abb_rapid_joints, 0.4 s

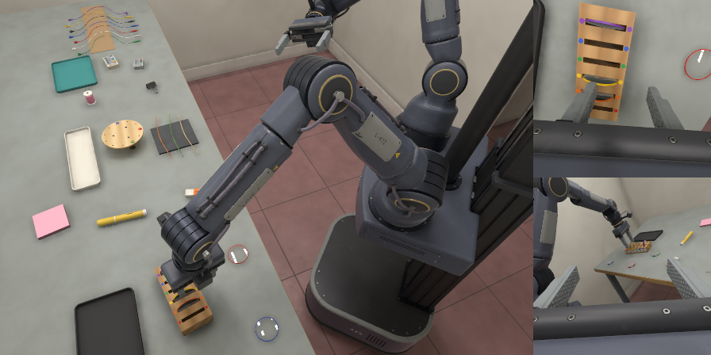R joints 1 27 -8 104 69 84 68, 444 -60 1077, -2 100 -7, 94 -1 -33, 110. L joints 6 39 -61 83 34 59 81, 411 550 876, 11 -4 -99, -48 -87 -2, 62. Torso joints 467. Camera 154 777 1609, 26 -58 -78, -90 -43 2
T_ROB_R: MoveAbsJ [1.0,26.9,-8.4,103.7,68.6,83.8,68.0], vmax, fine, tool0;
T_ROB_R: g_MoveTo 110.0;
T_ROB_L: MoveAbsJ [6.1,39.0,-61.0,83.0,34.0,58.8,81.2], vmax, fine, tool0;
T_ROB_L: g_MoveTo 62.3;
Set_torso [466.6];

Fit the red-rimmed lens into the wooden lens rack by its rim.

T_ROB_R: MoveAbsJ [1.0,27.0,-8.4,103.7,68.6,83.8,68.0], vmax, fine, tool0;
T_ROB_L: MoveAbsJ [3.5,25.7,-56.0,104.1,45.7,45.3,73.0], vmax, fine, tool0;
